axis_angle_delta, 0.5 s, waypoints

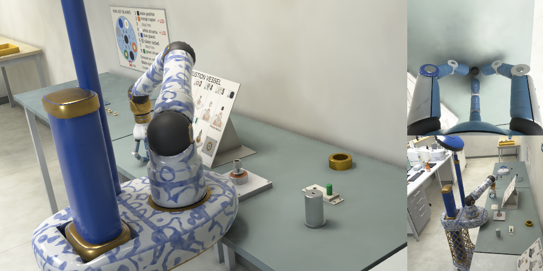R 242 538 8, 1 0 -100, -63 78 0, 25, tips 0 -21 133, 18 10 132, -18 11 133. Base. Camera -465 -1018 715, 49 80 -35, 82 -55 -12

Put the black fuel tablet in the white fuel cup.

position: 0.0 0.0 -0.6; rotation: 0.86 -0.50 0.09 0.1; gripper: 1.6; thumb: 0.0 0.6 0.0; index: -0.4 -0.2 0.0; middle: 0.4 -0.3 0.0
base: 0.0 0.0 0.0
